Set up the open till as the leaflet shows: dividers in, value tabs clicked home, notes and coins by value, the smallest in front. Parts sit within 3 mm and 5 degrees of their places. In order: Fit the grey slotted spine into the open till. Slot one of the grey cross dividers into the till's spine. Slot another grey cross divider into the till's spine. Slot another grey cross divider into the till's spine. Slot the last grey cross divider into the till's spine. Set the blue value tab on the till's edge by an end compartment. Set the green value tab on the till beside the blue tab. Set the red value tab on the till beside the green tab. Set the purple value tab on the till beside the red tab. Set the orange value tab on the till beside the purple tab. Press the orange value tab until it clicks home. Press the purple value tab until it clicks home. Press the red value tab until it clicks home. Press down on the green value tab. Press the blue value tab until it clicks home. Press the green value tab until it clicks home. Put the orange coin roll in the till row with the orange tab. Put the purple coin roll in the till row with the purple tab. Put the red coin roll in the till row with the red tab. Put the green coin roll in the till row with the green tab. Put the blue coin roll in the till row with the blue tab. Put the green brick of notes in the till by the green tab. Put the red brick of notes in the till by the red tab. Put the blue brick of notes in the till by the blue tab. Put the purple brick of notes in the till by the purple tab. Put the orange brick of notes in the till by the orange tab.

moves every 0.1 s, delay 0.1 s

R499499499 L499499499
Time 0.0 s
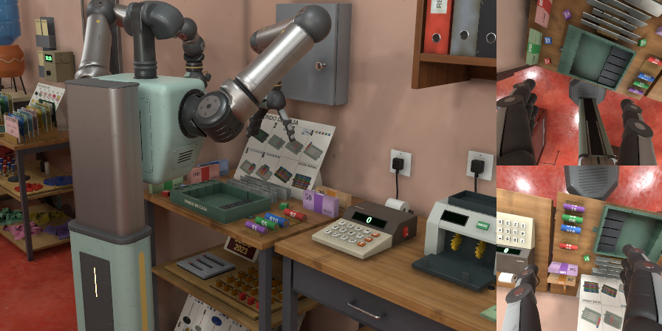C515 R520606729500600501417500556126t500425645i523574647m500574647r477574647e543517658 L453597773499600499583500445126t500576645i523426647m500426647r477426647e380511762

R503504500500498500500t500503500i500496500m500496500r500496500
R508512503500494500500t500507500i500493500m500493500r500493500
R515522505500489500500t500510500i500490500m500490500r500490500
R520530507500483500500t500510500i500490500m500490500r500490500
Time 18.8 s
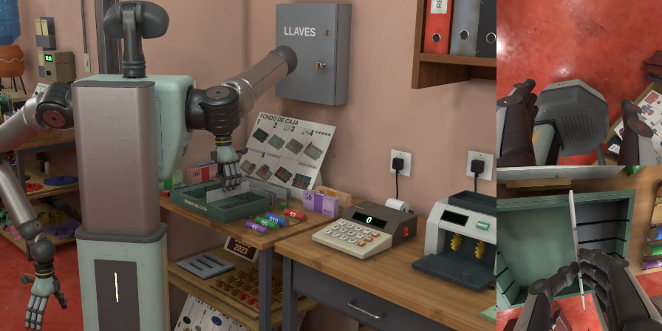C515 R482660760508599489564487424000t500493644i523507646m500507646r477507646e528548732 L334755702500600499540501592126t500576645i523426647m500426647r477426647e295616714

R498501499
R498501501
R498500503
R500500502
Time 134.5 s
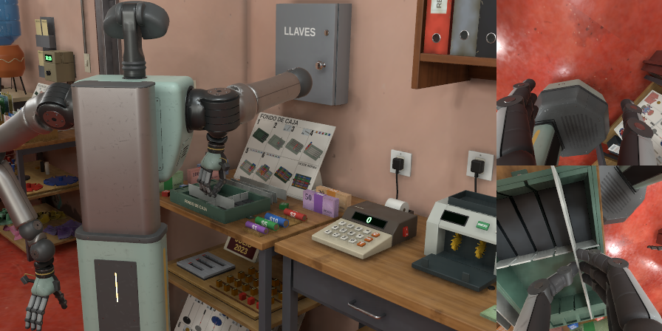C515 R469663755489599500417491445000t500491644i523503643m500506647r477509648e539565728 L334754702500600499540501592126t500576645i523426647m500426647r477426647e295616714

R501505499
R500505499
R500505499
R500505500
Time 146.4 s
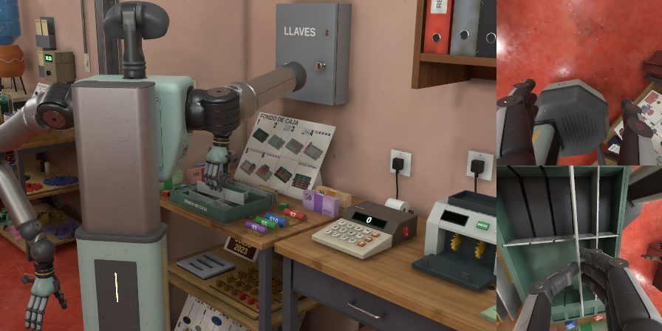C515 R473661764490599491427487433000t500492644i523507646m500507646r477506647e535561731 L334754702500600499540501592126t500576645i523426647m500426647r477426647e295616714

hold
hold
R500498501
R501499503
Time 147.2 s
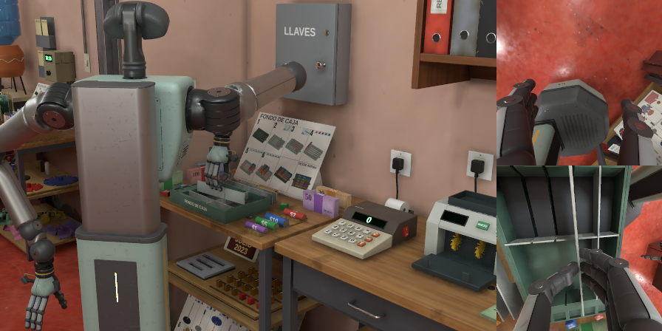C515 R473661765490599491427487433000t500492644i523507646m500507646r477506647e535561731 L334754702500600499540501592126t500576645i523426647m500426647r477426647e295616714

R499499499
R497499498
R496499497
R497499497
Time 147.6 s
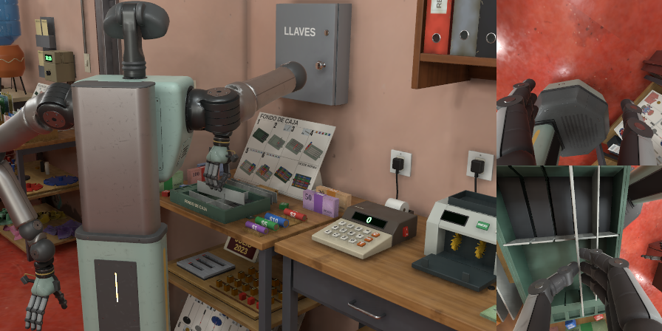C515 R473661764490599491427487433000t500492644i523507646m500507646r477506647e535561731 L334754702500600499540501592126t500576645i523426647m500426647r477426647e295616714

R499499499
R501499501
hold
hold
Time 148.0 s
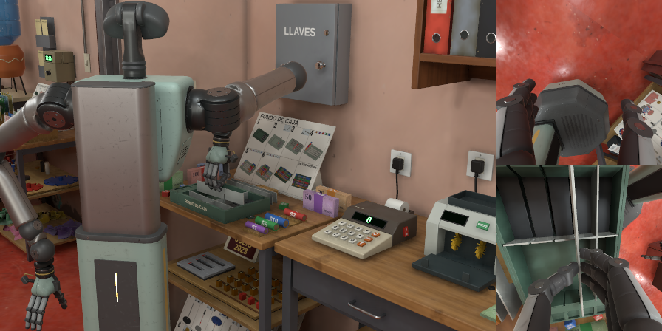C515 R473661764490599491427487433000t500492644i523507646m500507646r477506647e535561731 L334754702500600499540501592126t500576645i523426647m500426647r477426647e295616714

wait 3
R500495500
R500490500r500483491
R500488500
R499489500
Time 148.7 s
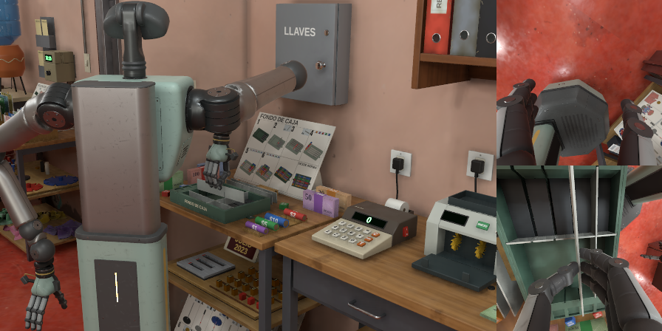C515 R473658765490599492427487433000t500492644i523507646m500507646r477506647e535560730 L334754702500600499540501592126t500576645i523426647m500426647r477426647e295616714

R500494499
hold
hold
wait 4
R501503498
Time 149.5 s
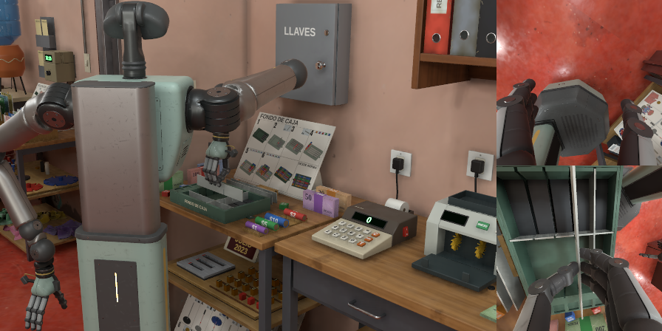C515 R473657765490599492427487433000t500492644i523507646m500507646r477506647e536559730 L334755702500600499540501592126t500576645i523426647m500426647r477426647e295616714

R501506497500500499500
R500506497
R499504498
R501502500
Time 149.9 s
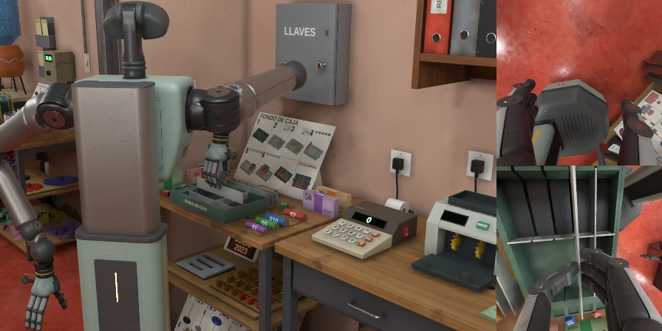C515 R472659764491599492427487433000t500492644i523507646m500507646r477506647e535560730 L334755702500600499540501592126t500576645i523426647m500426647r477426647e295616714

R503501501
R503501500
R502500499i500485493r500484492
R500500497e500498500
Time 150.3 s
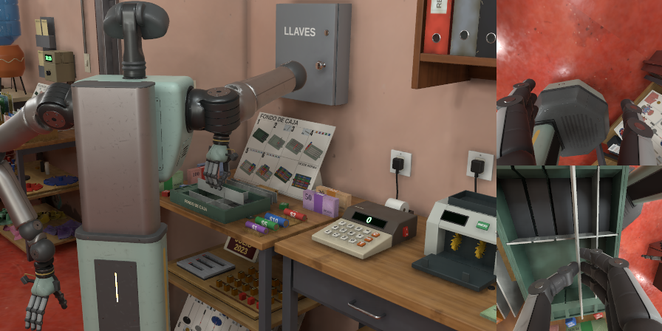C515 R473660765491599492427487433000t500492644i523507646m500507646r477506647e535560730 L334755702500600499540501592126t500576645i523426647m500426647r477426647e295616714

R498500496e498497501
R498500497
R498500498
R499500499
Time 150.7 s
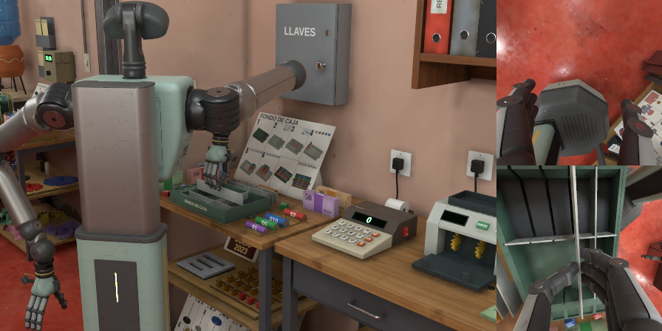C515 R472660764491599492427488433000t500492644i523507646m500507646r477506647e535559730 L334755702500600499540501592126t500576645i523426647m500426647r477426647e295616714

R501501501
R503501502
R504500501
R503500499
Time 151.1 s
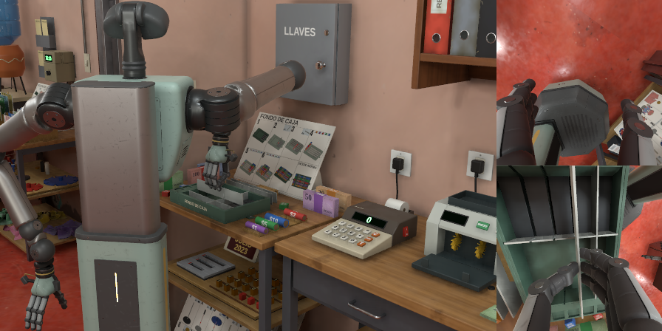C515 R473660765491599492427487433000t500492644i523507646m500507646r477506647e534560731 L334755702500600499540501592126t500576645i523426647m500426647r477426647e295616714

R501500497501500500500
R500501497
hold
hold
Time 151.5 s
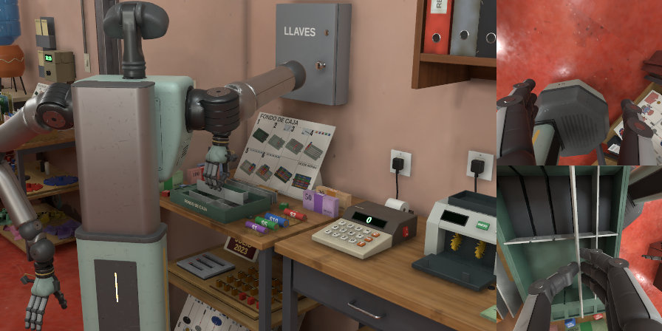C515 R473661765491599492427488433000t500492644i523507646m500507646r477506647e535560731 L334755702500600499540501592126t500576645i523426647m500426647r477426647e295616714

hold
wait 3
R499499497
R498499496
R498499497
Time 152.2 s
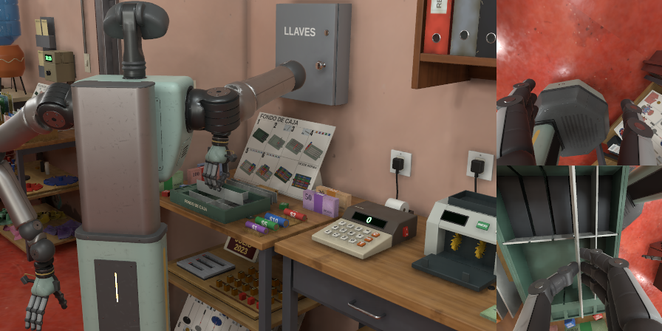C515 R472661764491599492427488433000t500492644i523507646m500507646r477506647e535560731 L334755702500600499540501592126t500576645i523426647m500426647r477426647e295616714

hold
R501499500
R503500502
R504500502
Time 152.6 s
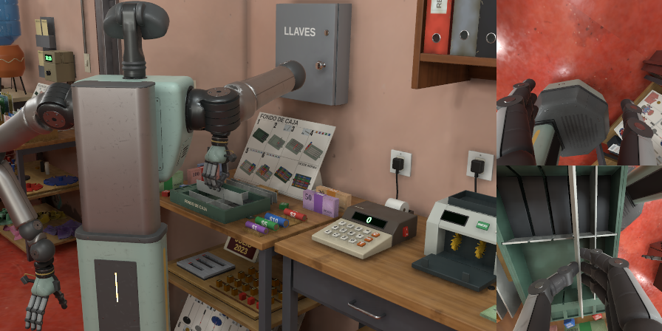C515 R472661764491599492427488433000t500492644i523507646m500507646r477506647e534560731 L334755702500600499540501592126t500576645i523426647m500426647r477426647e295616714

R504499502
hold
R502499500
R500500498
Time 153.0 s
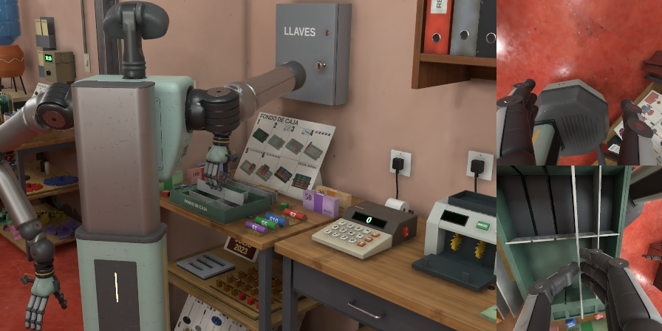C515 R473661765491599492427488433000t500492644i523507646m500507646r477506647e535560731 L334755702500600499540501592126t500576645i523426647m500426647r477426647e295616714

R499500496
R498500496
R498499496
R500499498
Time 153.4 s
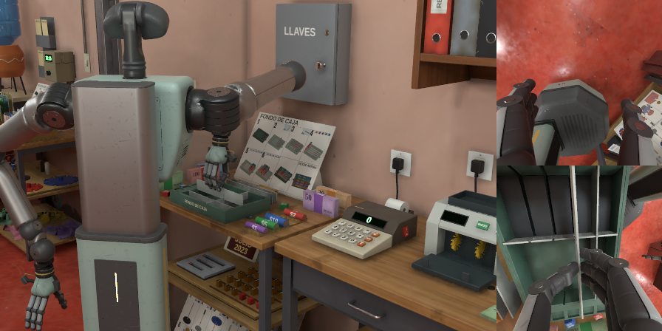C515 R472661764491599492427488433000t500492644i523507646m500507646r477506647e535560731 L334755702500600499540501592126t500576645i523426647m500426647r477426647e295616714

R502500500
hold
hold
R501499499
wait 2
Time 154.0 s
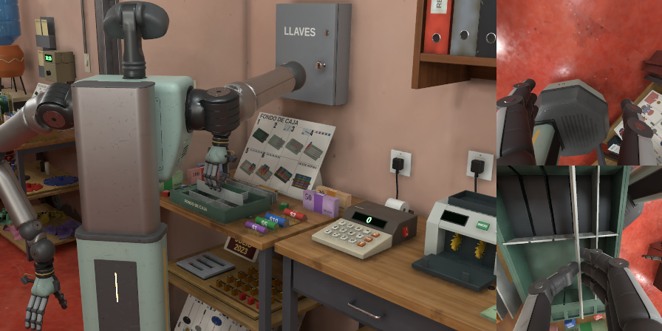C515 R472661764491599492427488433000t500492644i523507646m500507646r477506647e535560731 L334755702500600499540501592126t500576645i523426647m500426647r477426647e295616714

R501500499
R501503499
R501505499
R501505499
R501505499
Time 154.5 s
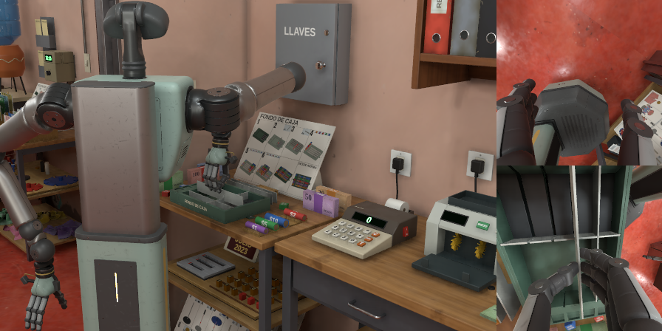C515 R472662764491599492427488433000t500492644i523507646m500507646r477506647e535561731 L334755702500600499540501592126t500576645i523426647m500426647r477426647e295616714

R501505499i500484492
R501505499
R501505498
R501506499
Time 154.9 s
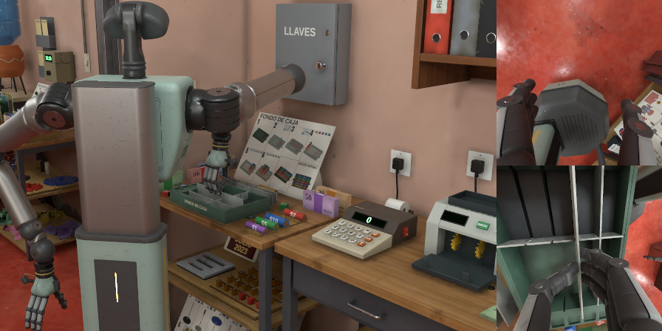C515 R473665765491599492427488433000t500492644i523507646m500507646r477506647e535563731 L334755702500600499540501592126t500576645i523426647m500426647r477426647e295616714

R501499499
hold
hold
hold
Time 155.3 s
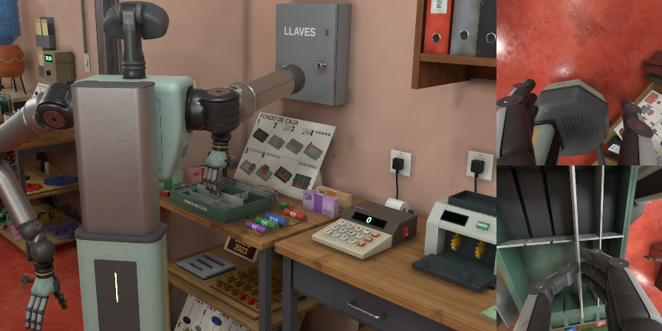C515 R472665765491599492427488433000t500492644i523507646m500507646r477506647e534563732 L334755702500600499540501592126t500576645i523426647m500426647r477426647e295616714

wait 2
R503500499
R505500499500499500500
hold
R504500500
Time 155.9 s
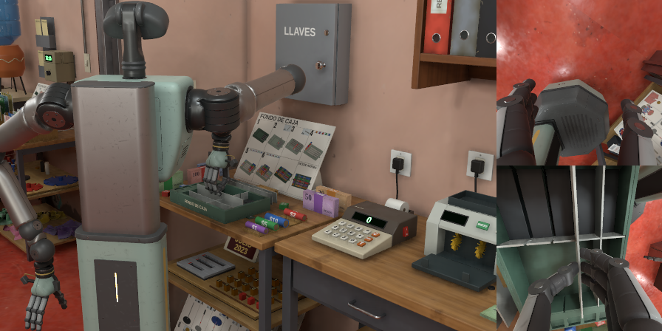C515 R473665765490599492427488433000t500492644i523507646m500507646r477506647e535563731 L334755702500600499540501592126t500576645i523426647m500426647r477426647e295616714

R502500499
R500500498
R498500497
R498500496
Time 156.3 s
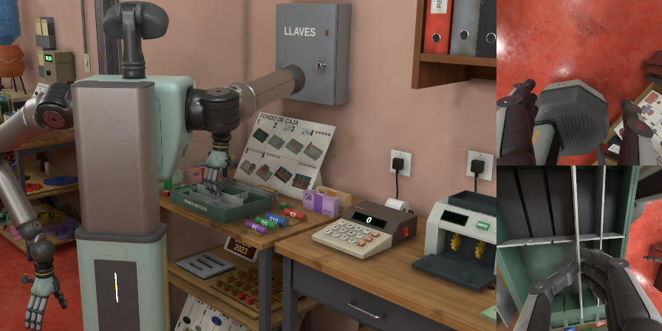C515 R473665765491599492427488433000t500492644i523507646m500507646r477506647e534563732 L334755702500600499540501592126t500576645i523426647m500426647r477426647e295616714

R499500496
R500501495
R501501497
R502501498
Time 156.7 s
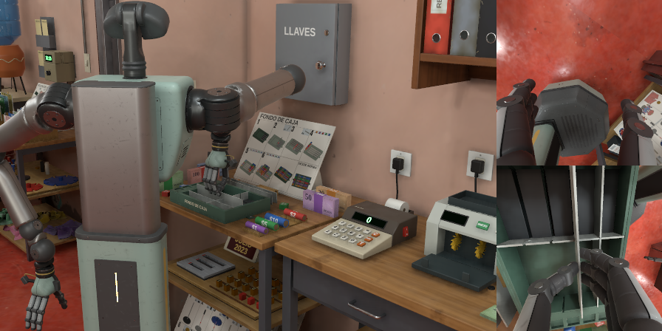C515 R472665764491599493427488433000t500492644i523507646m500507646r477506647e534563732 L334755702500600499540501592126t500576645i523426647m500426647r477426647e295616714

R502502498
hold
R502501498
hold
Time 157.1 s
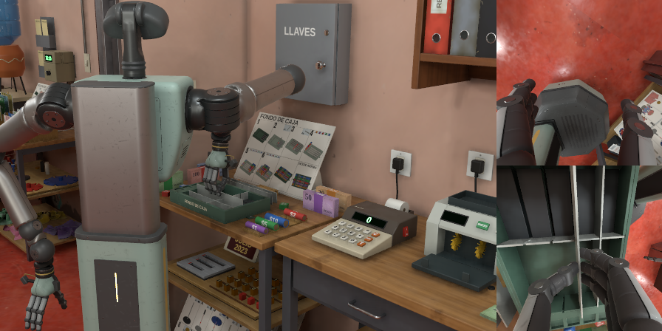C515 R472665764491599492427488433000t500492644i523507646m500507646r477506647e534563732 L333755702500600499540501592126t500576645i523426647m500426647r477426647e295616714

R502502498
R502503498
R502505498
R502507498t500523487
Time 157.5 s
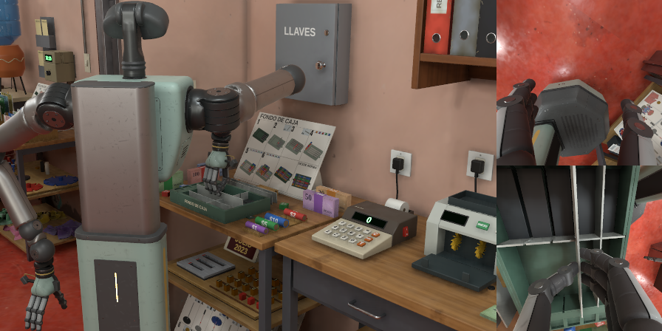C515 R472665765491599492427488433000t500492644i523507646m500507646r477506647e534563732 L334755702500600499540501592126t500576645i523426647m500426647r477426647e295616714

R501499498
hold
hold
hold
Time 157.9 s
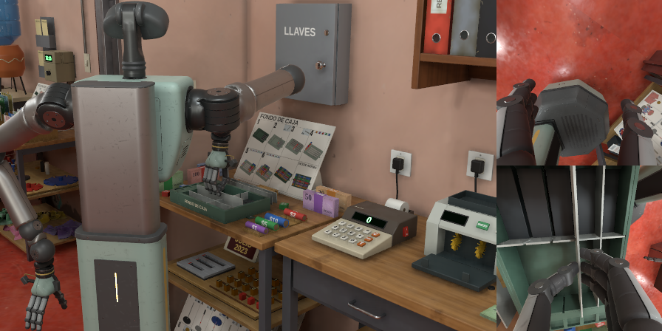C515 R472665765491599492427488433000t500492644i523507646m500507646r477506647e534563732 L334755702500600499540501592126t500576645i523426647m500426647r477426647e295616714

hold
hold
R501500496
R500500495500501500500
R500500494
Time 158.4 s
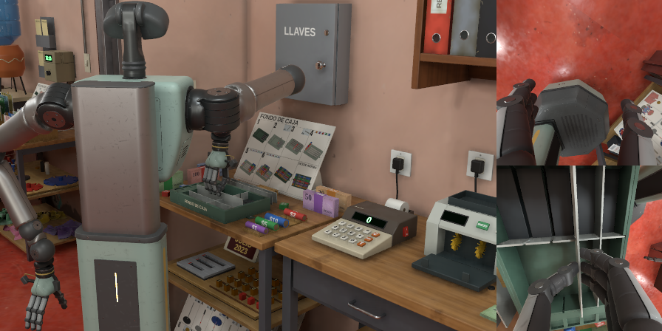C515 R472665765491599492427488433000t500492644i523507646m500507646r477506647e534563732 L334755702500600499540501592126t500576645i523426647m500426647r477426647e295616714

hold
R503501495
R505501496
R507501498
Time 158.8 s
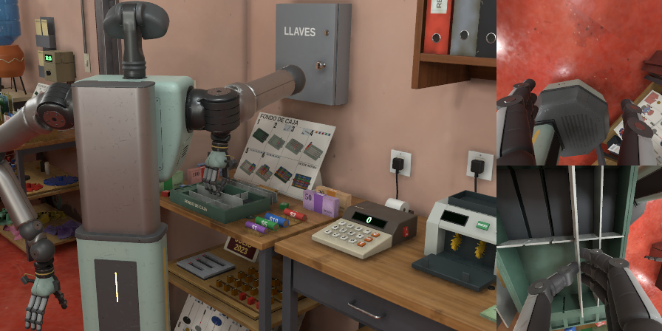C515 R472665764491599493426488433000t500492644i523507646m500507645r477506647e535563731 L334755702500600499540501592126t500576645i523426647m500426647r477426647e295616714

R508501499
R506501499
R505501500
R503502498
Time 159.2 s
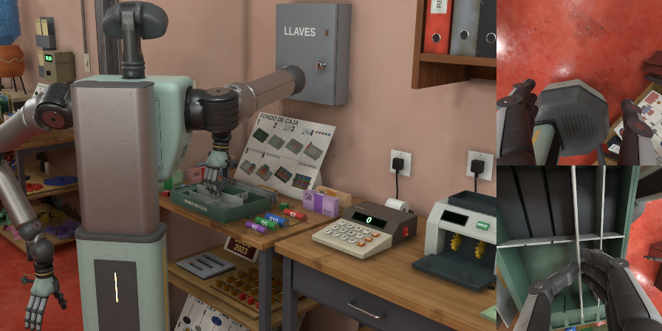C515 R473665765490599492427488433000t500492644i523507646m500507646r477506647e535564731 L333755702500600499540501592126t500576645i523426647m500426647r477426647e295616714

R502502496m500487494r500483491
hold
hold
hold
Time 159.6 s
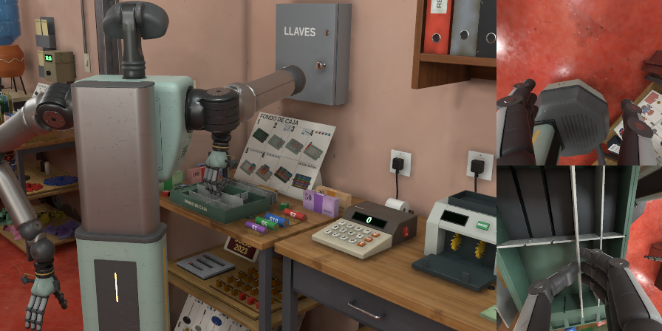C515 R473665765491599492427488433000t500492644i523507646m500507646r477506647e535564731 L334755702500600499540501592126t500576645i523426647m500426647r477426647e295616714

R503502496
R503504496
R503507496
R501499499500500500500
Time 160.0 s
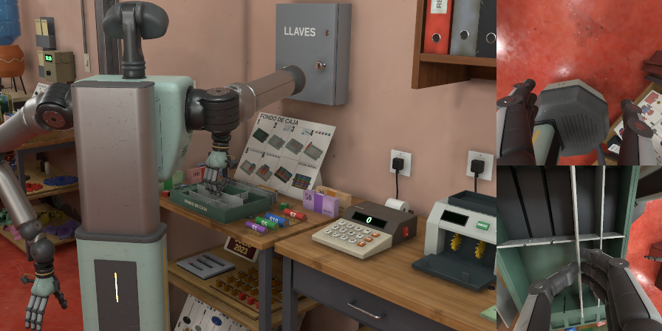C515 R473666765491599493427488433000t500492644i523507646m500507646r477506647e535564731 L334755702500600499540501592126t500576645i523426647m500426647r477426647e295616714

hold
hold
hold
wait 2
R504500499
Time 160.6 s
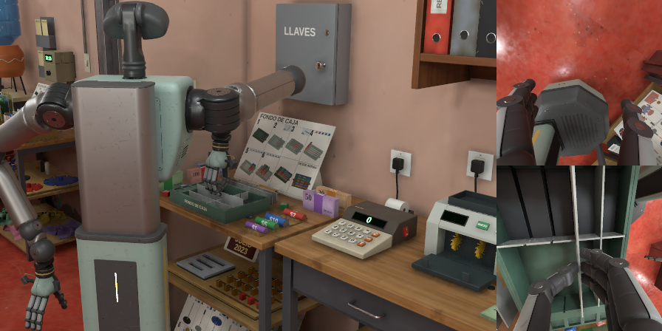C515 R473665765491599492427488433000t500492644i523507646m500507646r477506647e535564732 L334755702500600499540501592126t500576645i523426647m500426647r477426647e295616714

R506500500
hold
R504501501
R502501500
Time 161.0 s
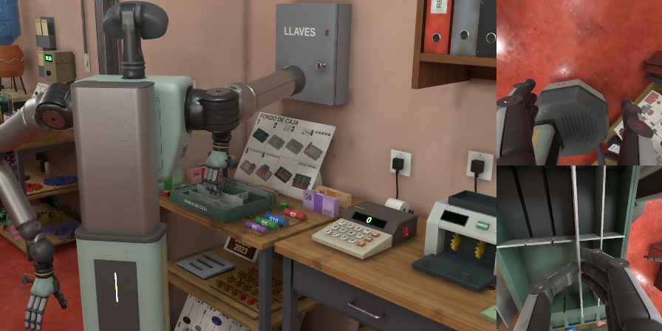C515 R473665765490599492427488433000t500492644i523507646m500507646r477506647e535564731 L333755702500600499540501592126t500576645i523426647m500426647r477426647e295616714

R500501498
R498501497
R497501495
R498501495
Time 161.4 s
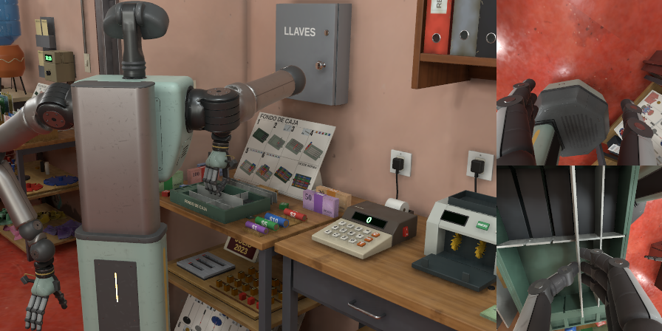C515 R472665765491599492427488433000t500492644i523507646m500507646r477506647e535564732 L334755702500600499540501592126t500576645i523426647m500426647r477426647e295616714

R499501495
R501501497
R503502499
hold
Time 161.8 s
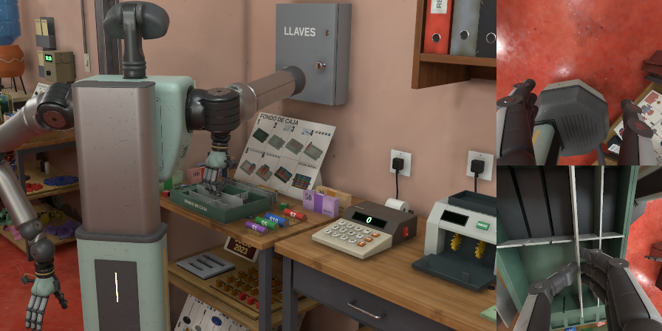C515 R472665764491599493426488433000t500492644i523507646m500506646r477506647e535564732 L334755702500600499540501592126t500576645i523426647m500426647r477426647e295616714

hold
hold
hold
R502503498
R502505498
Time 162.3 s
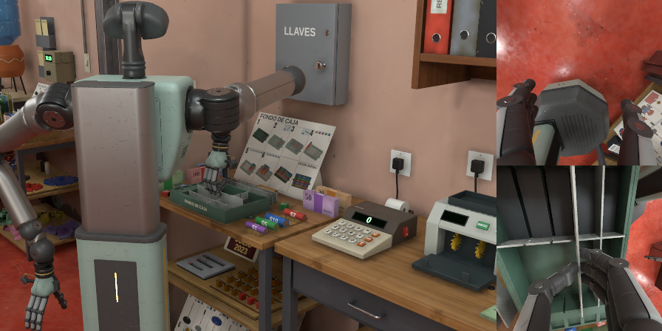C515 R472665765491599492427488433000t500492644i523507646m500507646r477506647e535564732 L333755702500600499540501592126t500576645i523426647m500426647r477426647e295616714

R501508498
R501499499
R502497498
R502499498
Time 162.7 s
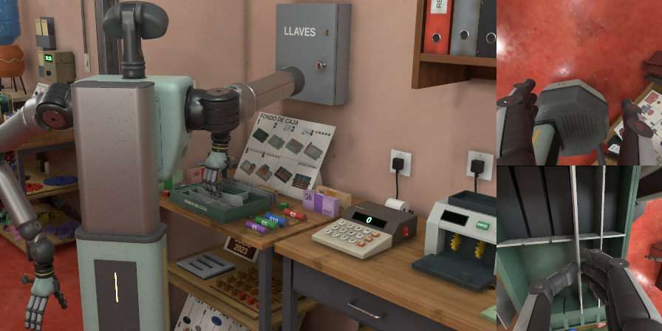C515 R472666765491599492426488433000t500492644i523507646m500507645r477506647e534564732 L333755702500600499540501592126t500576645i523426647m500426647r477426647e295616714

hold
hold
hold
R502495497
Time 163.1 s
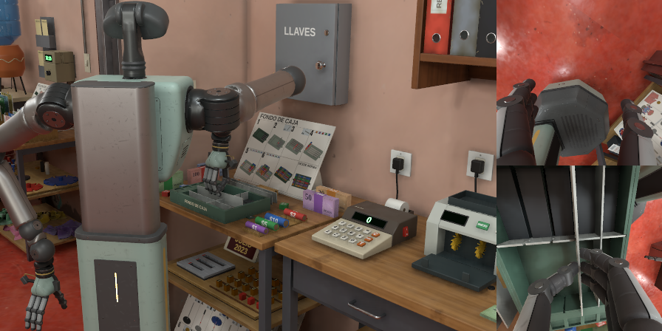C515 R472666765491599492427488433000t500492644i523507646m500507646r477506647e535564732 L334755702500600499540501592126t500576645i523426647m500426647r477426647e295616714

R502491497
R502489498
R501489498
R501488498
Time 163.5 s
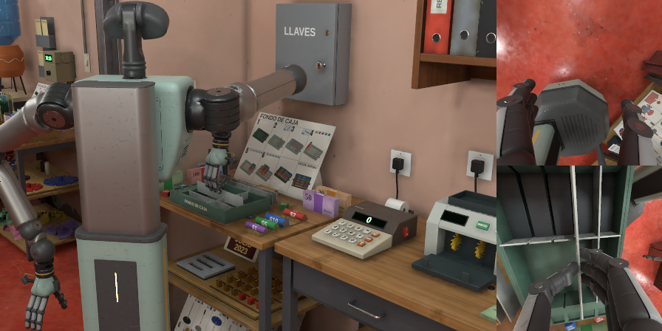C515 R473663764491599493427488433000t500492644i523507646m500507646r477506646e535563731 L334755702500600499540501592126t500576645i523426647m500426647r477426647e295616714

R501488498
R501489498
R501489499
hold
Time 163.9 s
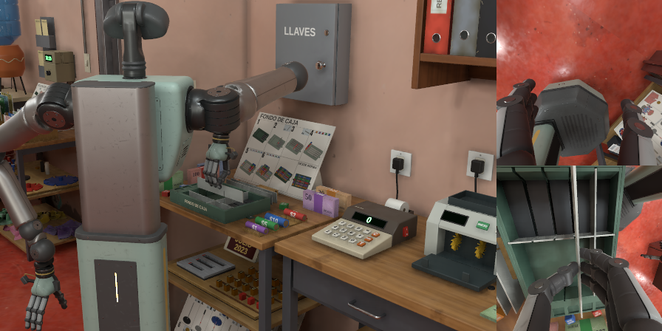C515 R473658764491599493427488433000t500492644i523507646m500507646r477506646e536560730 L334754702500600499540501592126t500576645i523426647m500426647r477426647e295616714

R500498500499499500500
R500500499
R500499499500500500500
hold
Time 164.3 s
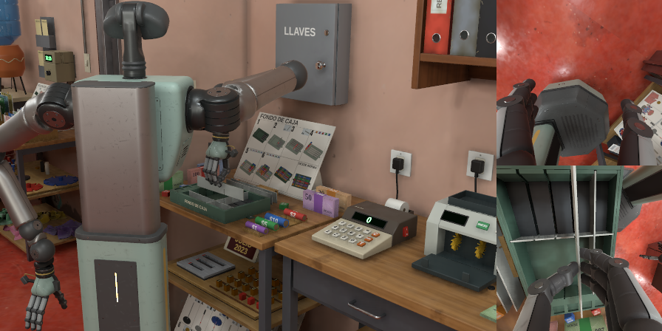C515 R473657764491599492427488433000t500492644i523507646m500507646r477506646e536560730 L334755702500600499540501592126t500576645i523426647m500426647r477426647e295616714

hold
hold
R500503499501500500500
R499506500502500501500
R498506499
